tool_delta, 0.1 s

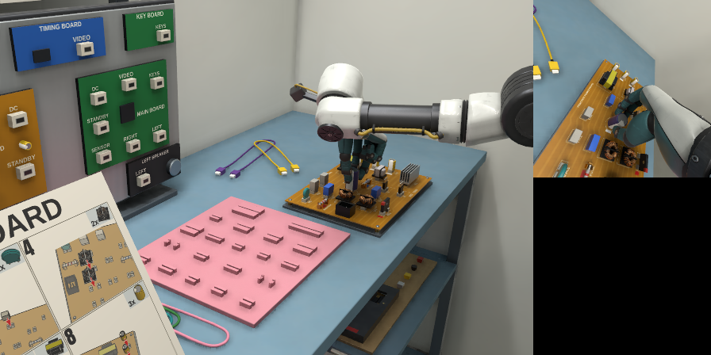R 188 433 1033, 0 100 -1, 61 0 79, 16, tips 15 29 124, 24 62 125, 5 60 125, -10 43 56, -22 41 51. Base. Camera 489, 1 40 92, 100 -3 0

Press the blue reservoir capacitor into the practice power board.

R498500509500499500485t503519494i498489496m500493497r500499500l500500500 B500500500
